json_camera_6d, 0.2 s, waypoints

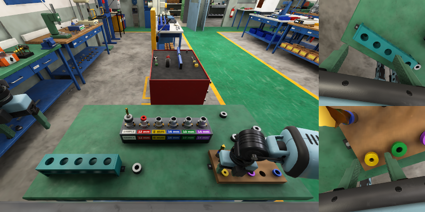R 275 270 515, -1 74 67, 99 12 -12, 50. L -439 78 421, -1 74 67, 94 -23 26, 90. Base. Head 0 42. Camera 600, 0 -74 -67
{"right": {"position": [0.275, 0.270, 0.515], "rotation": [0.167, -0.664, 0.729, 0.986, 0.121, -0.116], "gripper": 0.050}, "left": {"position": [-0.439, 0.078, 0.421], "rotation": [-0.347, -0.635, 0.691, 0.938, -0.229, 0.260], "gripper": 0.090}, "base": [0.000, 0.000, 0.000], "head": [0.000, 0.734]}

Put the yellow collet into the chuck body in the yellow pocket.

{"right": {"position": [0.275, 0.275, 0.519], "rotation": [0.159, -0.672, 0.723, 0.987, 0.111, -0.114], "gripper": 0.019}, "left": {"position": [-0.438, 0.078, 0.421], "rotation": [-0.359, -0.632, 0.687, 0.933, -0.239, 0.268], "gripper": 0.090}, "base": [0.000, 0.000, 0.000], "head": [0.001, 0.735]}
